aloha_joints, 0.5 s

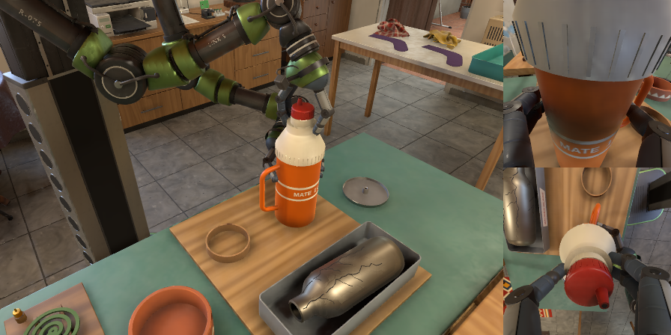R joints -40 40 77 -27 -87 -141, 609 154 1143, -1 0 -100, -100 10 1, 56, tips 0 -36 145, 12 37 147, -12 37 147. L joints 17 7 74 80 -96 -3, 603 153 1003, 76 -62 -20, -64 -77 0, 96, tips 0 55 145, 12 -59 146, -12 -58 146. Torso joints 764. Base. Camera 936 -453 1520, -49 64 -59, 80 60 -1
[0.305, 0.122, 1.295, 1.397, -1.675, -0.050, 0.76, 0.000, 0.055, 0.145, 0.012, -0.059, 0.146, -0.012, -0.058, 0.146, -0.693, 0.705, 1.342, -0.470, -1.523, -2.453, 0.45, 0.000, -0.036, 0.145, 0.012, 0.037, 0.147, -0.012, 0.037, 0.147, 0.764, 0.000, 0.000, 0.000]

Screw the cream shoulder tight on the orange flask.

[0.097, -0.149, 1.589, 1.479, -0.932, 0.066, 0.64, 0.000, 0.028, 0.144, 0.012, -0.034, 0.147, -0.012, -0.034, 0.147, -0.726, 0.827, 1.110, -0.720, -1.803, -1.857, 0.33, 0.000, -0.011, 0.137, 0.012, 0.016, 0.142, -0.012, 0.015, 0.142, 0.764, 0.000, 0.000, 0.000]
